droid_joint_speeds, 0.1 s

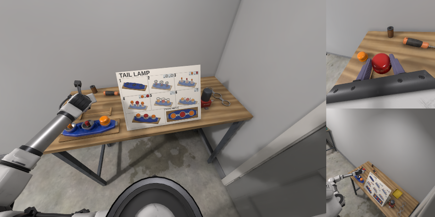R joints -87 88 90 108 141 56 -63, 812 341 97, 75 38 -54, 44 -90 -1, 49. Torso joints 545. Base. Camera 250 -13 539, 69 -11 -71, -16 -99 0

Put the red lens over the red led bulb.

[-0.47, 0.22, -0.07, 0.69, -0.12, 0.23, -0.29, 0.60, -0.029, 0.000, 0.000, 0.00]
